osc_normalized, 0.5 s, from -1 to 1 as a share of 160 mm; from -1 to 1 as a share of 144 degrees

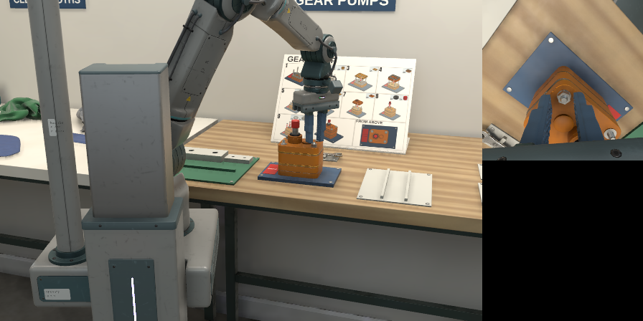R 297 -372 112, 0 0 -100, -49 87 0, 23. Camera -1068 -212 492, 95 2 -31, 2 -100 -1

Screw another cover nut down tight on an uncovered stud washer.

[0.034, 0.217, 0.324, 0.000, 0.000, 0.047, 0.58]
